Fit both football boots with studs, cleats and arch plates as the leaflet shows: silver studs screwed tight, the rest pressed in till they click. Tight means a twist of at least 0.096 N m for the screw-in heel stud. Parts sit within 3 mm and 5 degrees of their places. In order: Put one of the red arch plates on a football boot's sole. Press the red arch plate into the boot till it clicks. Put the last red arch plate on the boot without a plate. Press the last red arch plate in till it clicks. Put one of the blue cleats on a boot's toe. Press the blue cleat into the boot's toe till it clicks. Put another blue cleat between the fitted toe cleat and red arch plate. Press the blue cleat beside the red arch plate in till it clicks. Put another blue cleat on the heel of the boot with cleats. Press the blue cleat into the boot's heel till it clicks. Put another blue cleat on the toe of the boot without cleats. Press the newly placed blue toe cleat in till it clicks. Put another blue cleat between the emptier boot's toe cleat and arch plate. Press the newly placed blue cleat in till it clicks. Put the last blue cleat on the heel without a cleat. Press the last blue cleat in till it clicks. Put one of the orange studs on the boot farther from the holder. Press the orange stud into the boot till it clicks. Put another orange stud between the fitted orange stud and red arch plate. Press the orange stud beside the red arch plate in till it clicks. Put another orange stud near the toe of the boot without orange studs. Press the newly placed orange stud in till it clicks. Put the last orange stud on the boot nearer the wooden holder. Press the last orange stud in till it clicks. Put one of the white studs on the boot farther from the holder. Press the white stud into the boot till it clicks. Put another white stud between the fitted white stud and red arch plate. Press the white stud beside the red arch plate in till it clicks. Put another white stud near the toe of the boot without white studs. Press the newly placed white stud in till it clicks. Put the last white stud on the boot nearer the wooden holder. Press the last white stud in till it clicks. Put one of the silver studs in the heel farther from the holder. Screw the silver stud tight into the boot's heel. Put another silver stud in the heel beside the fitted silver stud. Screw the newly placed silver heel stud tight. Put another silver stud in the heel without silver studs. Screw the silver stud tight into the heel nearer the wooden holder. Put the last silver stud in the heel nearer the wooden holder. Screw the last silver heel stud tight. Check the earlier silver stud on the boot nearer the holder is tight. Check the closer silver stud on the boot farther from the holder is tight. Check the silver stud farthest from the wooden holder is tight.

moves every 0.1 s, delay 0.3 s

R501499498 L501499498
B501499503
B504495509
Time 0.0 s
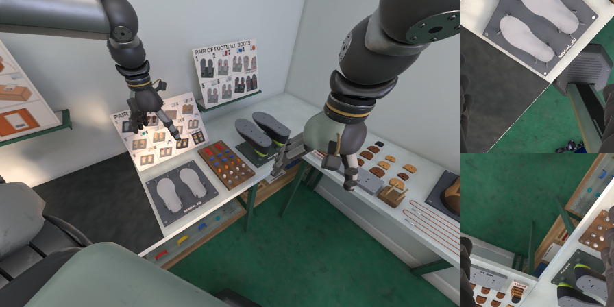C544 R545573307501600500408501539126t500425645i523574647m500574647r477574647e597489252 L442585363500600500592500461126t500576645i523426647m500426647r477426647e400497301 E522545

R501500499 B508491519
B513486529
L502499500 B517482537
B521477546
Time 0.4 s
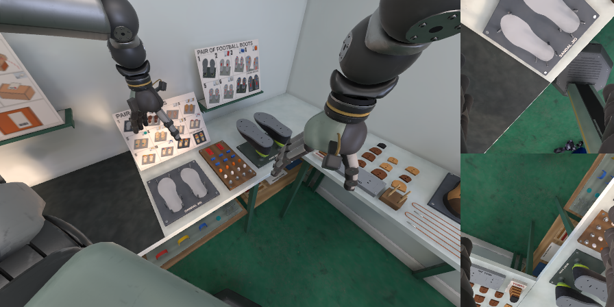C544 R546573307501600499408501539126t500425645i523574647m500574647r477574647e597489252 L442585363501600500592500461126t500576645i523426647m500426647r477426647e401497302 E522545

B525474553
R500499498 B528472559
B530470566
B533467572
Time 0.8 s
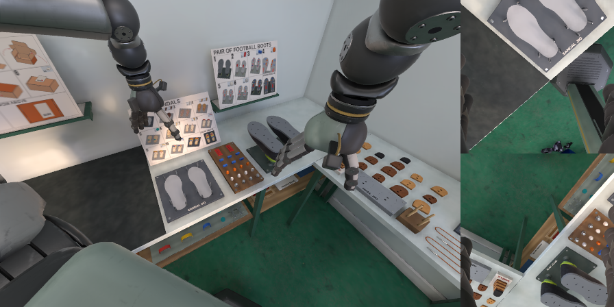C544 R546573307501600499408501539126t500425645i523574647m500574647r477574647e596489250 L442585363500600500592500461126t500576645i523426647m500426647r477426647e400497303 E522545

B535465575
B537464579
B537463579
B537463580
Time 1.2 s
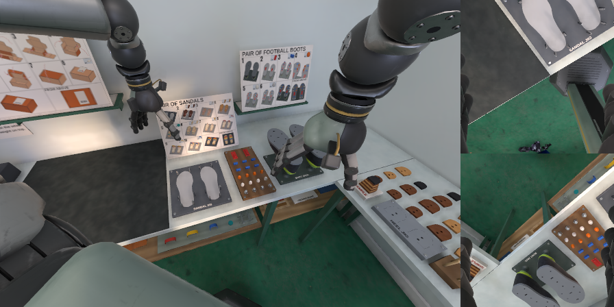C544 R545573307501600499408501539126t500425645i523574647m500574647r477574647e596489249 L442585363501600500592500461126t500576645i523426647m500426647r477426647e400497303 E522545

B537464579
B536465576
B535465574
B532468570
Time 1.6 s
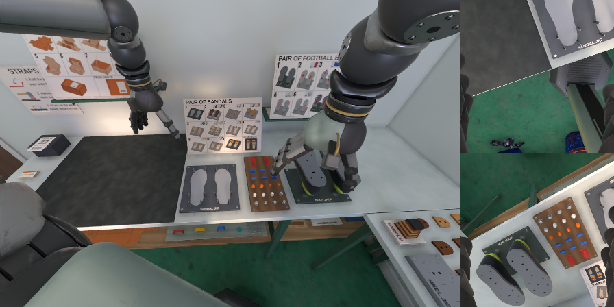C544 R545573307501600499408501539126t500425645i523574647m500574647r477574647e595489249 L442585363500600500592500461126t500576645i523426647m500426647r477426647e399497303 E522545

B530470566
B527472558
B524475552
B519480543
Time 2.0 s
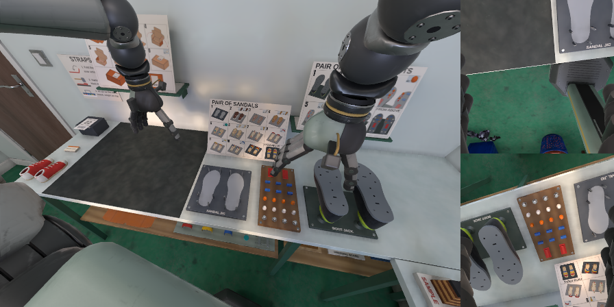C544 R545573307501600499408501539126t500425645i523574647m500574647r477574647e595489249 L442585363500600500592500461126t500576645i523426647m500426647r477426647e399497303 E522545

B516483536
B512487527
B508491518
B503496508
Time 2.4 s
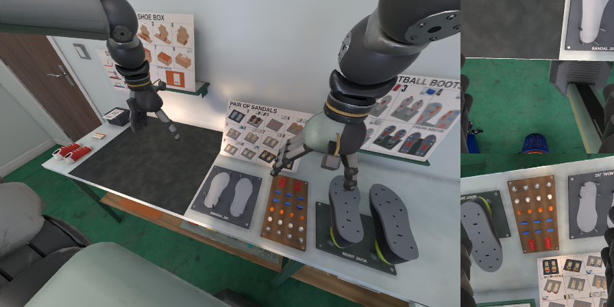C545 R545573307501600499408501539126t500425645i523574647m500574647r477574647e595489250 L442585362500600500592500461126t500576645i523426647m500426647r477426647e399497301 E522545

hold
hold
hold
hold
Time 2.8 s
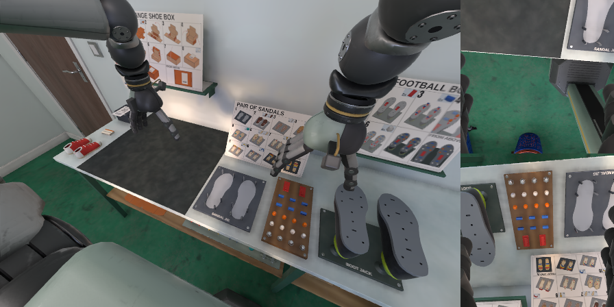C545 R545573307501600499408501539126t500425645i523574647m500574647r477574647e596489252 L442585362500600500592500461126t500576645i523426647m500426647r477426647e399497300 E522545

hold
hold
hold
hold
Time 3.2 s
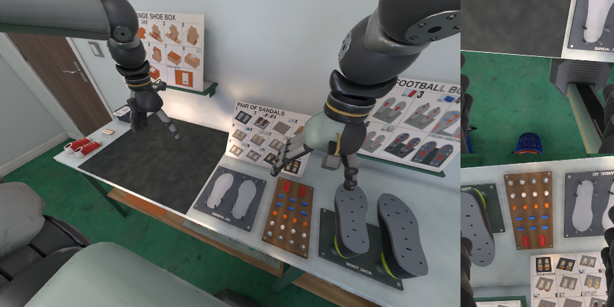C544 R545573307501600499408501539126t500425645i523574647m500574647r477574647e597489253 L442585363500600500592500461126t500576645i523426647m500426647r477426647e400497301 E522545

hold
E486503
E460508
E426514
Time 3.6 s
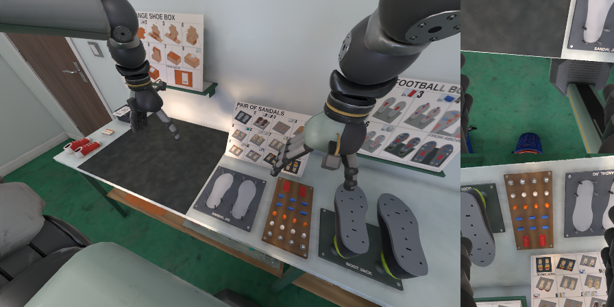C544 R545573307501600499408501539126t500425645i523574647m500574647r477574647e597489252 L442585363500600500592500461126t500576645i523426647m500426647r477426647e400497301 E522545

E397520
E382523
E383523
E402519
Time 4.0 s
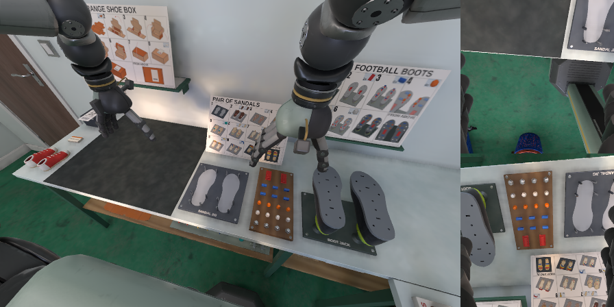C547 R529572315501600500402501520126t500425645i523574647m500574647r477574647e591488271 L417584349500600500598500480126t500576645i523426647m500426647r477426647e388496280 E511547

E434513
hold
hold
hold
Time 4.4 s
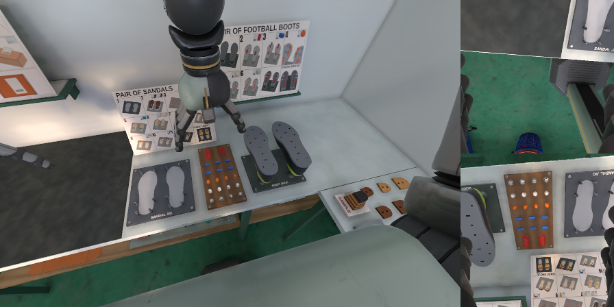C552 R487570320501600500404501473126t500425645i523574647m500574647r477574647e561487310 L371582298500600500596500528126t500576645i523426647m500426647r477426647e377495224 E483552

hold
hold
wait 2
Ri500503499r500503499
Ri500512495r500512495
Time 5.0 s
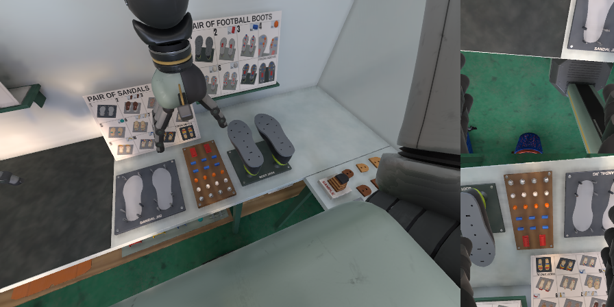C553 R480570318501600500406501465126t500425645i523574647m500574647r477574647e555486314 L367582288500600500594500535126t500576645i523426647m500426647r477426647e378494214 E479553

Ri500518491r500518491
Ri500518490r500518490
Ri500518487r500518487
Ri500513490r500513490
hold
Ri500504496r500504496
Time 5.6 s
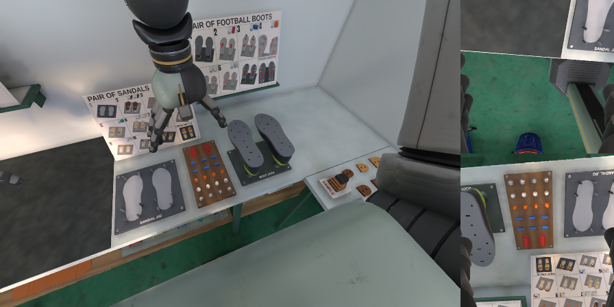C553 R480570318501600500406501465126t500425645i523590639m500574647r477590639e555486314 L367582288500600500594500535126t500576645i523426647m500426647r477426647e378494214 E479553

Rt500501500i500502498r500502498
R501502502t500504500m500496500
R499506506t500508500m500493500
R497510512t500510500m500490500
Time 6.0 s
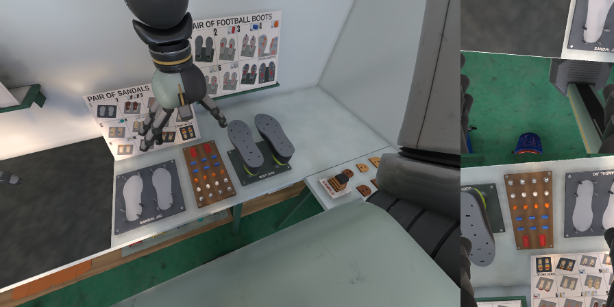C553 R480570318501600500406501465126t500424645i523601630m500574647r477601630e555486314 L367582288500600500594500535126t500576645i523426647m500426647r477426647e378494214 E479553

R494514517t500511500m500490500
R492519521500500501500t500509500m500489500
R491522524t500508500m500489500
R492523526t500506499m500489499
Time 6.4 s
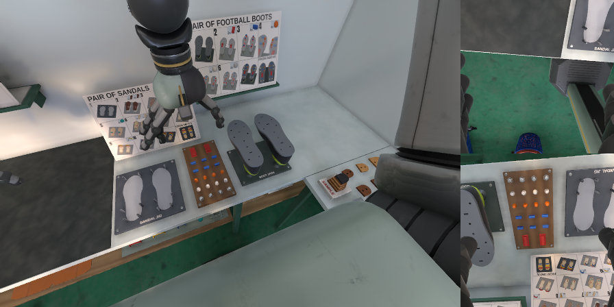C553 R479573322501600500406501465117t500432645i523602630m500566647r477602630e553488316 L367582288500600500594500535126t500576645i523426647m500426647r477426647e378494214 E479553

R491524527t500506499m500489499
R491524527t500506500m500489500e483513509
R491524527t500507500m500489500e484513508
R491523526t500508500m500489500e484516509
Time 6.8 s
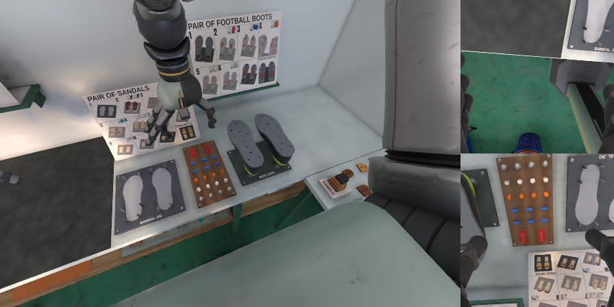C553 R475582332501600499406500465094t500441646i523602630m500553647r477602630e548493321 L367582288500600500594500535126t500576645i523426647m500426647r477426647e379494214 E479553

R491524527501500501500t500509500m500488500e483517509
R491524527t500509500m500488500
R490524527500500501500t500509500m500488500
R491524527t500509500m500488500
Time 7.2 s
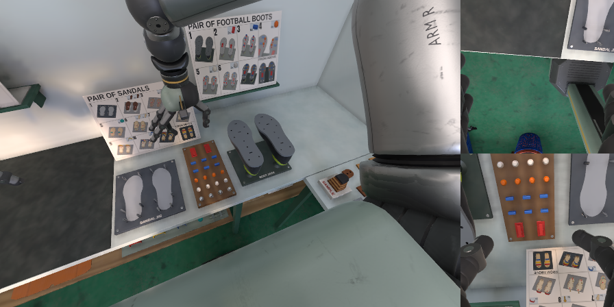C553 R470593344501600499406500465075t500448645i523602630m500540646r477602630e540500325 L367582288500600500594500535126t500576645i523426647m500426647r477426647e379494214 E479553

R491524526t500509500m500489500
R491526524501500501500t500510500m500495500
R492528522t500511500m500496500
R494529520t500512500
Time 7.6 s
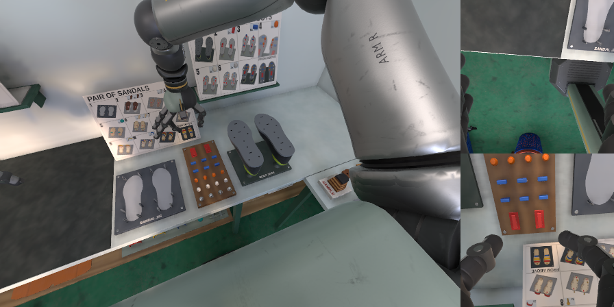C553 R465604357500600499406500465052t500457645i523602630m500527647r477602630e532508328 L367582288500600500594500535126t500576645i523426647m500426647r477426647e379494214 E479553

R494532519501501501500t500512499e485532507
R495533515t500502499m500497499e488534507
R497535513500500501500t500508497i500497502m500486495r500497502e487536506
R498536510t500502500i500501499m500500501r500501499e488535504
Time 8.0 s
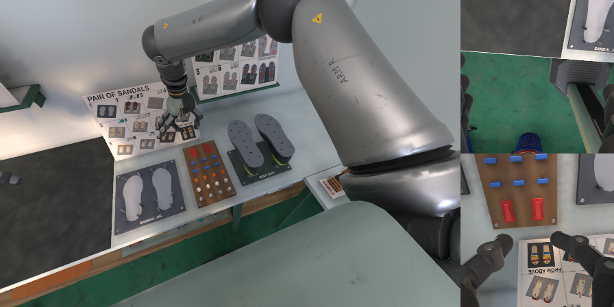C553 R461617367500600499406499465034t500468645i523602630m500520647r477602630e524518331 L367582288500600500594500535126t500576645i523426647m500426647r477426647e379494214 E479553

R499537507t500504500i500501499m500503501r500501499e491533503
R499535503501500501500t500502501e492532502
R500532501t500502500m500497499e493529501
R501527500t500499500m500501500
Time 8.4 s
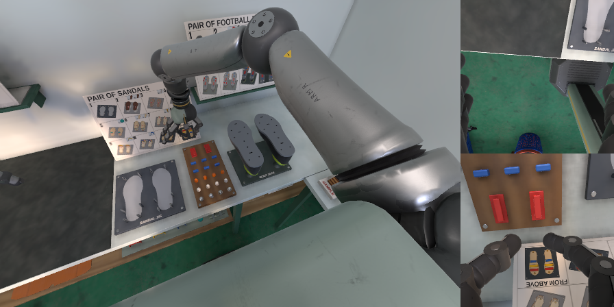C553 R459633373499600499406498465019t500476644i523600631m500512644r477600631e519533333 L367582288500600500594500535126t500576645i523426647m500426647r477426647e379494213 E479553

R502523499t500499500
R502517499t500501501m500503501
R501512499500500501500
R501506499t500502500
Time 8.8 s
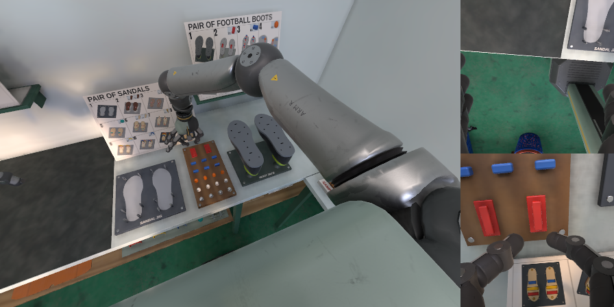C553 R458648375498600499406498465021t500477644i523602629m500516646r477602629e517545334 L367582288500600500594500535126t500576645i523426647m500426647r477426647e378494213 E479553

R502501499
hold
hold
hold
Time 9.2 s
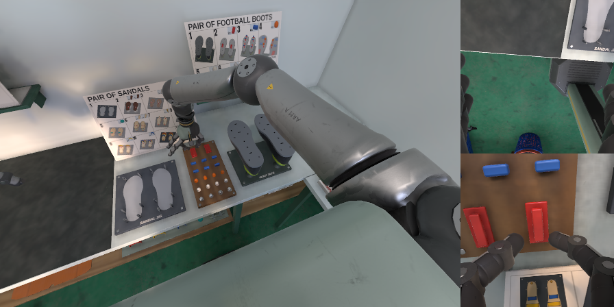C553 R458654375498600499406497465023t500478645i523602629m500519647r477602629e516550334 L367582288500600500594500535126t500576645i523426647m500426647r477426647e379494213 E479553

hold
hold
R503498499
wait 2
R500508499
R498517499
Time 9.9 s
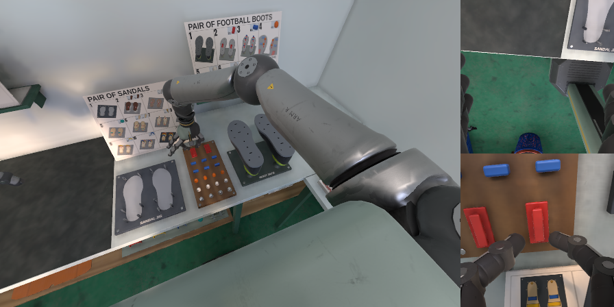C553 R459654375497600499406497465023t500479645i523602629m500519647r477602629e517549334 L367582288500600500594500535126t500576645i523426647m500426647r477426647e379494214 E479553

R499519498e491522495
R500514499
R502507499
R502501499
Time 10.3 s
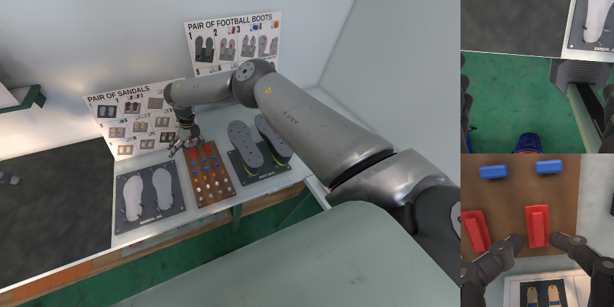C553 R458656375497600499406497465023t500479645i523602629m500519647r477602629e515553334 L367582288500600500594500535126t500576645i523426647m500426647r477426647e378494214 E479553

hold
hold
Rt500501500m500498500
Rt500504500m500495500
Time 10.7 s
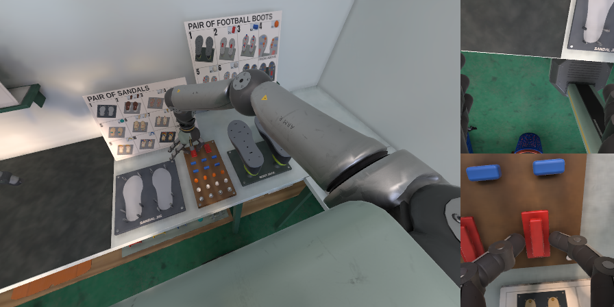C553 R458661375497600499406497465023t500479645i523602629m500519647r477602629e514556333 L367582288500600500594500535126t500576645i523426647m500426647r477426647e379494213 E479553

Rm500495500
Rt500504500m500495500
Rt500504500m500498500
Rt500505498i500500501m500491496r500500501
R502498499t500507498i500496503m500488496r500496503
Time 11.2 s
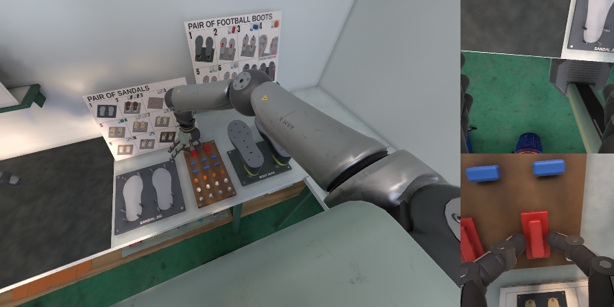C553 R458661374497600499406497465017t500481645i523602629m500516647r477602629e514556333 L367582288500600500594500535126t500576645i523426647m500426647r477426647e379494213 E479553

R502491499t500507497i500494505m500488495r500494505
R502481499i500496503m500488495r500496503
R502467499t500507497i500500499m500486494r500500499
R502456499t500506498i500502498m500492497r500502498
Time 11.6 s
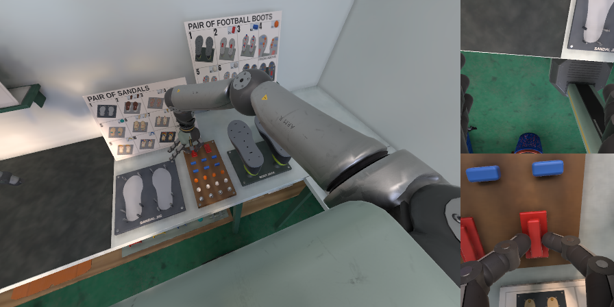C553 R458661374497600499406497465010t500485644i523600632m500512646r477600632e514556333 L367582288500600500594500535126t500576645i523426647m500426647r477426647e379494214 E479553

R503450499t500496502i500509493m500507504r500509493
R506448499t500499503m500506504
R514451498t500497501m500504502
R522454499t500508497i500503497m500487494r500503497e523469503
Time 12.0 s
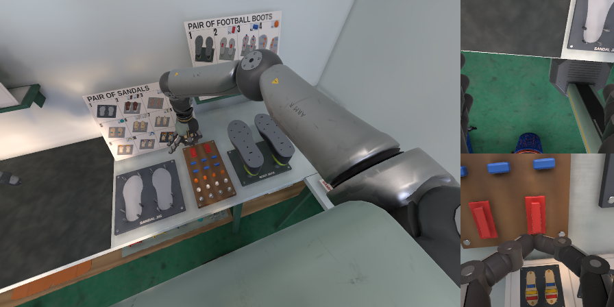C553 R458645375497600500406497465000t500489642i523593637m500503643r477593637e518547335 L367582288500600500594500535126t500576645i523426647m500426647r477426647e379494213 E479553

R530464499t500500501i500503497m500501501r500503497e528473504
R522483499t500501500m500500501
Ri500502499m500501500r500502499
Rt500501501i500504496m500503501r500504496
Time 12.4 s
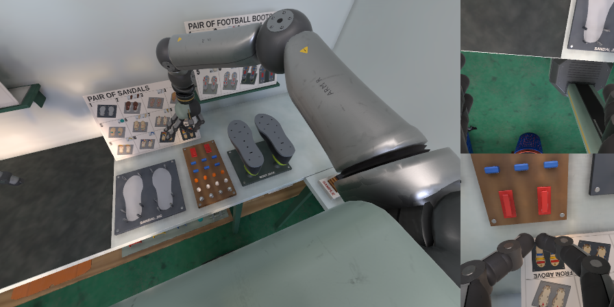C553 R463626374497600500406497465000t500488644i523600632m500506645r477600632e527533336 L367582288500600500594500535126t500576645i523426647m500426647r477426647e379494214 E479553

R500499499
hold
hold
hold
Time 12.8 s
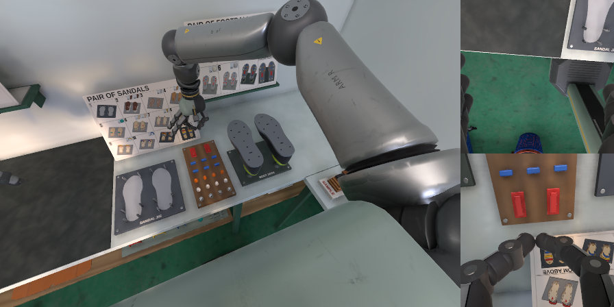C553 R468622374497600499406497465000t500489644i523600631m500507645r477600631e531529337 L367582288500600500594500535126t500576645i523426647m500426647r477426647e378494214 E479553

R498507499t500497500m500504500
R493516499t500493500m500507500
R488527500t500490500m500510500
R484536500
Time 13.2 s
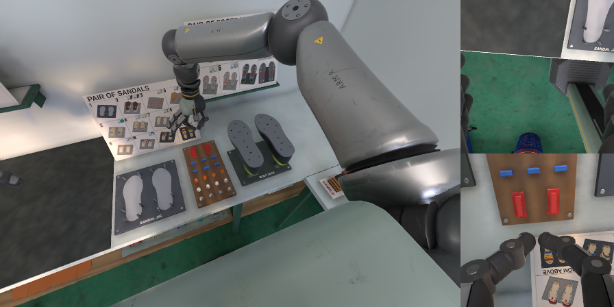C553 R468622374497600499406497465002t500489645i523602629m500509646r477602629e532529337 L367582288500600500594500535126t500576645i523426647m500426647r477426647e378494213 E479553

R484543499
R487544499
R492540499
R496533499
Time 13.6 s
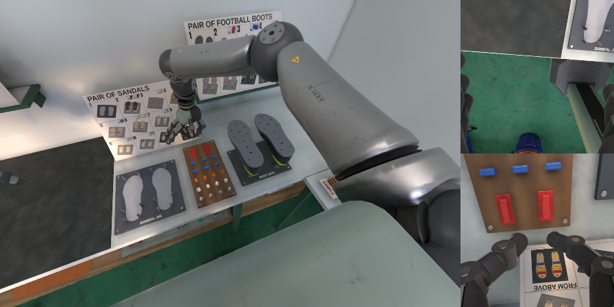C553 R462636374498600499406497465020t500481645i523602629m500518646r477602629e524537336 L367582288500600500594500535126t500576645i523426647m500426647r477426647e379494214 E479553

R499525499
R500516499
R501507500
hold
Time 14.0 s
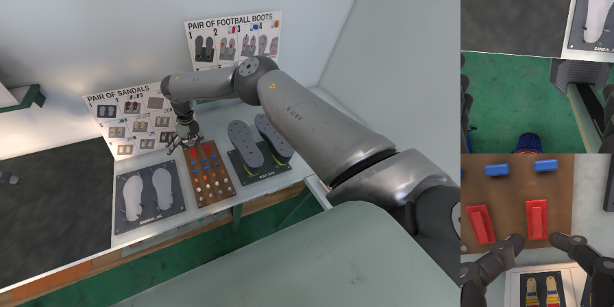C553 R458653374498600499406497465022t500479645i523602629m500519646r477602629e517550334 L367582288500600500594500535126t500576645i523426647m500426647r477426647e379494213 E479553

hold
hold
R501505498
R501511498
R501512498
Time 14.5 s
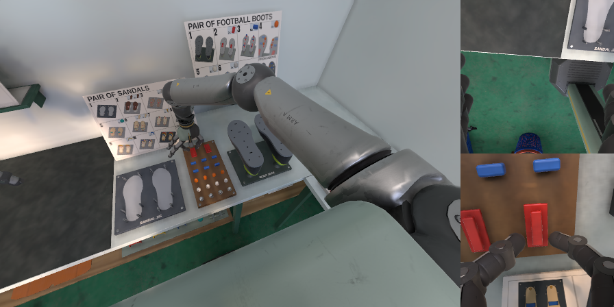C553 R458656375498600499406497465022t500479645i523602629m500519646r477602629e515554334 L367582288500600500594500535126t500576645i523426647m500426647r477426647e379494213 E479553

R501509499
R502505499
hold
hold
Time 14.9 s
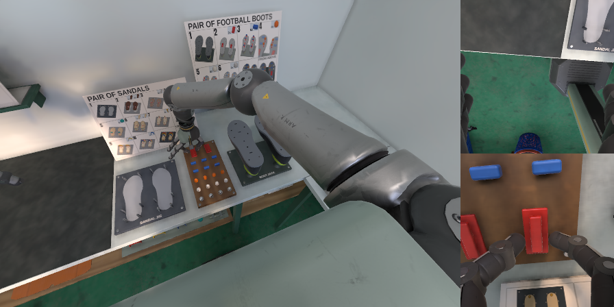C553 R458660374497600499406497465022t500479645i523602629m500519646r477602629e514556333 L367582288500600500594500535126t500576645i523426647m500426647r477426647e379494214 E479553

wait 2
Rt500502500m500499500
Rt500505500m500495500
hold
Rt500505500m500495500
Rt500501500m500495500
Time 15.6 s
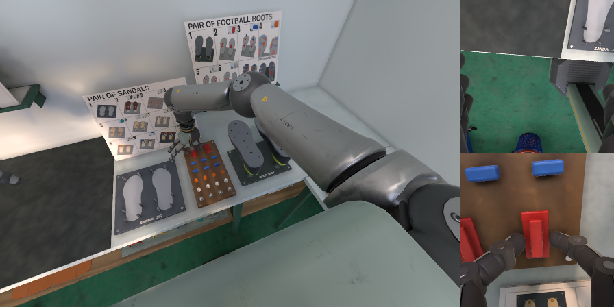C553 R458661375498600499406497465021t500480645i523602629m500519646r477602629e514557333 L367582288500600500594500535126t500576645i523426647m500426647r477426647e379494214 E479553

Rm500494500
Rt500499500
Rt500507497i500499501m500490496r500499501
Rt500518493i500497503m500476488r500497503
Rt500526488i500494505m500466479r500494505
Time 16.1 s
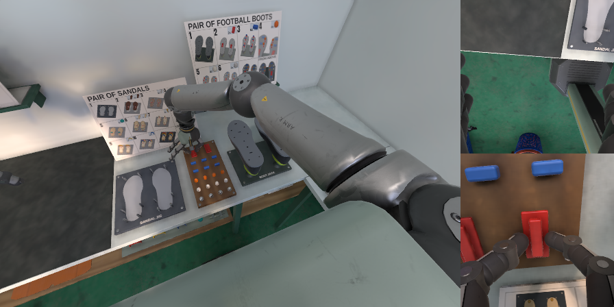C553 R457661375497600499406497465015t500482645i523602629m500515647r477602629e514557333 L367582288500600500594500535126t500576645i523426647m500426647r477426647e379494214 E479553

Rt500524488i500494505m500466478r500494505
Rt500523489i500494505m500466479r500494505
Rt500521490i500494505m500467480r500494505
Ri500493505m500468481r500493505
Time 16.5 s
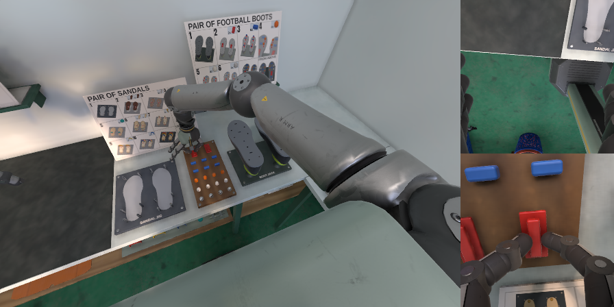C553 R457661375497600499406497465008t500486644i523599632m500512647r477599632e514557333 L367582288500600500594500535126t500576645i523426647m500426647r477426647e379494214 E479553

Rt500520490i500493504m500469481r500493504
Rt500519491i500493504m500470482r500493504
R502498499i500493504r500493504
R502495499i500493504m500470483r500493504
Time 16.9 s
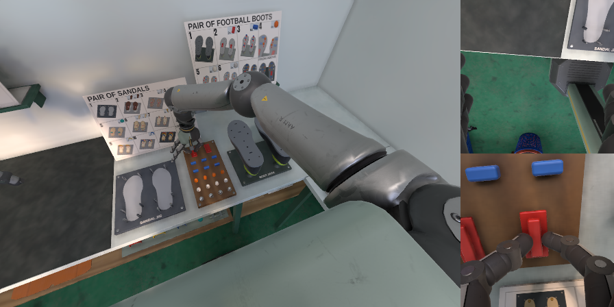C553 R457661375497600499406497465008t500487644i523591638m500512647r477591638e514557333 L367582288500600500594500535126t500576645i523426647m500426647r477426647e379494214 E479553

R501492499i500493504r500493504
R501489499i500494503m500471483r500494503
R502481498t500517492
R502472498i500497501m500471484r500497501e503480502
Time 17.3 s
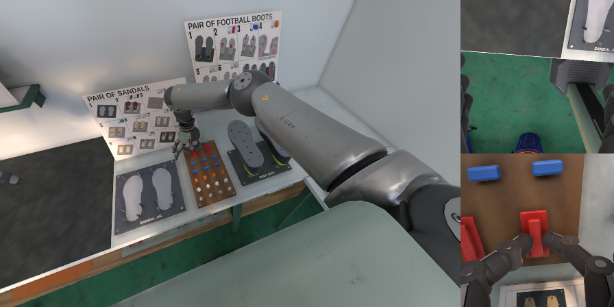C553 R458660374497600499406497465008t500487644i523584642m500512647r477584642e514557333 L367582288500600500594500535126t500576645i523426647m500426647r477426647e379494214 E479553

R502460499e503472500
R503452499
R508448499m500472484
R515448499t500516493
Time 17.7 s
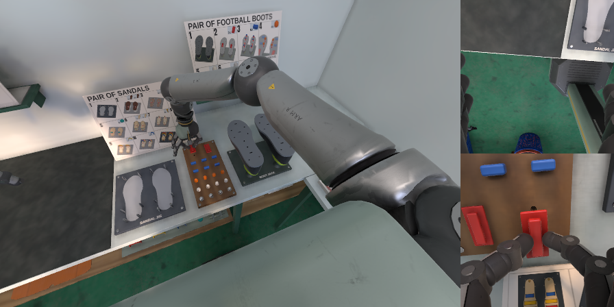C553 R457652374497600499406497465008t500487644i523579645m500513647r477579645e516550334 L367582288500600500594500535126t500576645i523426647m500426647r477426647e379494213 E479553

R527452500m500473485
R538462499
R547475499
R553485499e548485506
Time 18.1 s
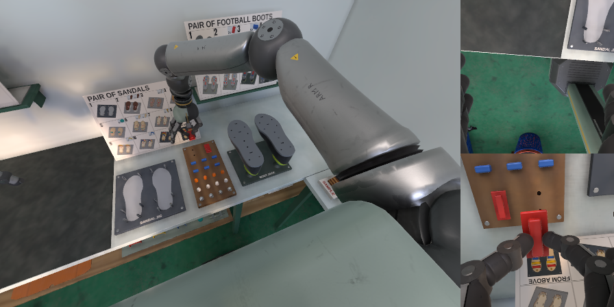C553 R461630374497600500406497465008t500487644i523578645m500513647r477578645e523536336 L367582288500600500594500535126t500576645i523426647m500426647r477426647e379494214 E479553

R556493500e549489503
R555497500e547495501
R556499499e548498499
R555499499e545500497 L501499499
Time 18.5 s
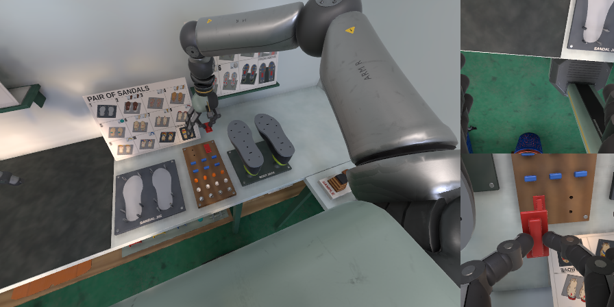C553 R482618374497600500406497465008t500487644i523578645m500513647r477578645e544526339 L367582288500600500594500535126t500576645i523426647m500426647r477426647e378494213 E479553

R556500500e545500494
R556500500e544500491
R556499499e543501488
R556500499e542503486
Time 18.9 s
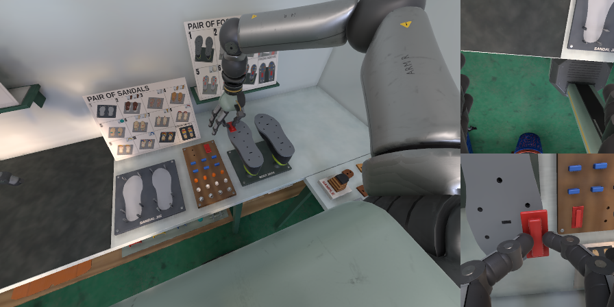C553 R506618374497600499406497465008t500487644i523578645m500513647r477578645e567524338 L367582288500600500594500535126t500576645i523426647m500426647r477426647e378494213 E479553

R555500500e538503485
R554500500
R549501499500501499500
R541504499
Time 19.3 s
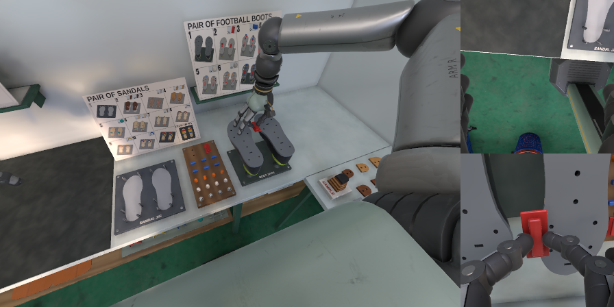C553 R530618374497600499406497465008t500487644i523578645m500513647r477578645e587524332 L366582288500600500594500535126t500576645i523426647m500426647r477426647e378494214 E479553

R527507500
R516509499
R507506499
hold
